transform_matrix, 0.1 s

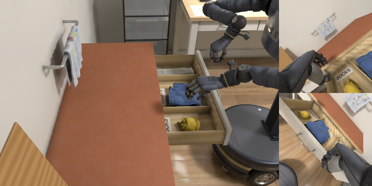R 348 -40 771, -11 -3 -99, 95 28 -11, 0, tips 15 38 125, 21 51 125, 4 55 126, -13 52 122, -28 55 110. L 553 310 822, 42 -3 -91, -90 7 -42, 36, tips 15 -22 124, 21 -72 125, 4 -72 125, -12 -72 122, -28 -74 109. Base. Camera 806 1179 1550, -2 -77 -63, -100 2 0
right matrix: -0.281 0.953 -0.110 0.348 0.960 0.279 -0.034 -0.040 -0.002 -0.115 -0.993 0.771; gripper: 0.000; thumb: 0.015 0.038 0.125; index: 0.021 0.051 0.125; middle: 0.004 0.055 0.126; ring: -0.013 0.052 0.122; little: -0.028 0.055 0.110
left matrix: -0.079 -0.904 0.421 0.553 -0.997 0.073 -0.029 0.310 -0.004 -0.422 -0.907 0.822; gripper: 0.036; thumb: 0.015 -0.022 0.124; index: 0.021 -0.072 0.125; middle: 0.004 -0.072 0.125; ring: -0.012 -0.072 0.122; little: -0.028 -0.074 0.109
base: 0.000 0.000 0.000

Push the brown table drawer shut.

right matrix: -0.331 0.943 -0.030 0.333 0.944 0.331 -0.013 -0.032 -0.003 -0.032 -0.999 0.749; thumb: 0.015 0.042 0.125; index: 0.021 0.050 0.125; middle: 0.004 0.053 0.126; ring: -0.013 0.051 0.121; little: -0.028 0.052 0.110
left matrix: -0.079 -0.904 0.421 0.554 -0.997 0.073 -0.030 0.310 -0.004 -0.422 -0.906 0.822
